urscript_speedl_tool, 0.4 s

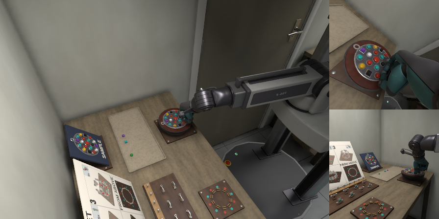R 97 771 726, 1 100 -5, -37 5 93, 0, tips 18 37 103, 19 58 102, 7 33 76, -8 29 69, -17 30 61. Base. Camera 828, 0 69 72, 100 0 0

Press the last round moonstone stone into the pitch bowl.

speedl(in_tool([0.001, 0.000, -0.024, 0.00, 0.00, 0.00]), a=5)
rq_move(255)
set_thumb([0.000, 0.000, 0.000])
set_index([0.001, -0.003, -0.002])
set_middle([0.000, 0.000, 0.000])
set_ring([-0.002, 0.003, -0.003])
set_little([0.000, 0.000, 0.000])
set_base([0.000, 0.000, 0.000])
